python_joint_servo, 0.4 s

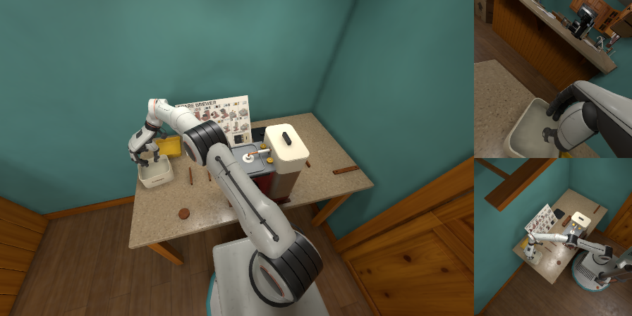R joints -25 61 50 18 77 -113, 670 435 123, -1 0 -100, -18 98 0, 27, tips 22 42 176, 34 90 178, 9 90 178, -14 57 94, -30 55 85. Torso joints 515. Base. Camera 17 140 827, 62 -15 -77, -24 -97 0
arm.servo_j([-0.437, 1.058, 0.874, 0.317, 1.349, -1.971])
arm.gripper.move(0.027)
arm.move_thumb(0.022, 0.042, 0.176)
arm.move_index(0.034, 0.090, 0.178)
arm.move_middle(0.009, 0.090, 0.178)
arm.move_ring(-0.014, 0.057, 0.094)
arm.move_little(-0.030, 0.055, 0.085)
torso.move(0.515)
base.move(0.000, 0.000, 0.000)

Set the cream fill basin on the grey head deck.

arm.servo_j([-0.437, 1.053, 0.884, 0.322, 1.342, -1.972])
arm.gripper.move(0.042)
arm.move_thumb(0.021, 0.032, 0.179)
arm.move_index(0.035, 0.105, 0.179)
arm.move_middle(0.009, 0.097, 0.179)
arm.move_ring(-0.014, 0.057, 0.096)
